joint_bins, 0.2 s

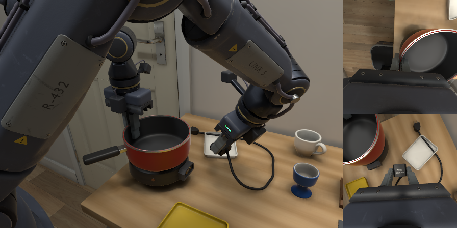R joints 30 31 -2 84 16 63 -113, 485 -374 84, 16 50 -85, 95 -31 0, 37. L joints -47 56 1 75 -16 64 56, 410 -162 99, 0 0 -100, 0 -100 0, 6. Torso joints 421. Camera 20 -545 426, 74 49 -46, 53 -85 -6

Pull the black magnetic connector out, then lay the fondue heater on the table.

117 132 125 128 132 109 155 0 129 131 127 131 127 122 128 0 128
